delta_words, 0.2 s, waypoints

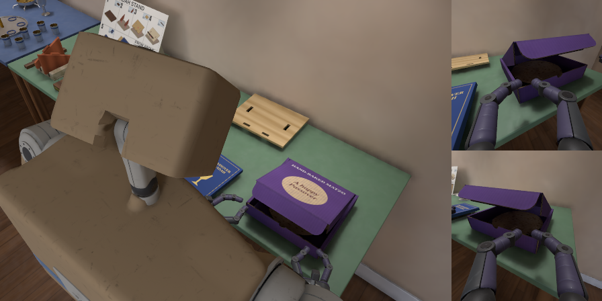R 259 897 487, 24 14 96, 97 0 -24, 15, tips 0 -16 146, 0 16 147. L 66 898 645, 89 14 43, 44 0 -90, 16, tips 0 16 146, 0 -16 146. Base. Camera 1771, 2 72 70, 100 -2 0

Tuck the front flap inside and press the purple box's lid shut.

R left 20 up 14 away 8 tipnear 2 ccw 1 tipleft 1 open 1t500500500i500500500 L left 1 up 25 near 1 tipnear 3 cw 1 tipleft 2 open 1t500501500i500500500
